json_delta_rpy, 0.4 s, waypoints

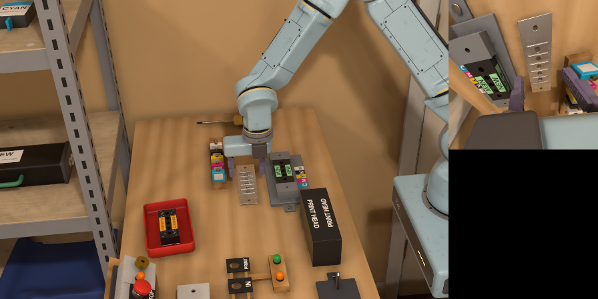R 506 -84 905, 0 0 -100, 100 0 0, 58. Base. Camera 592 1047 1755, -1 -82 -57, -100 5 -7

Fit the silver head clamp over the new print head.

{"arm": {"position": {"x": 5.4, "y": -0.2, "z": -32.8}, "rotation": {"roll": 0.1, "pitch": -0.2, "yaw": -0.1}, "grip": 0.79}, "base": {"forward": 0.0, "left": 0.4, "turn_left": 0.0}}
